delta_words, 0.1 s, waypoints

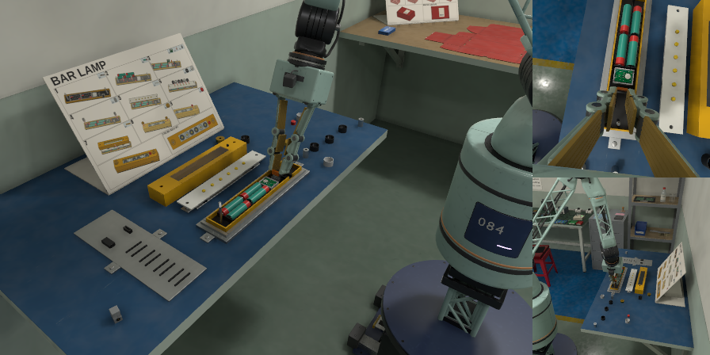R 37 575 878, -23 92 -32, -80 0 60, 18. Base. Camera 1408, 0 58 82, 100 0 0

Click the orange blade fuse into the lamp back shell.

R down 5 tipaway 0 close 9 B500500500
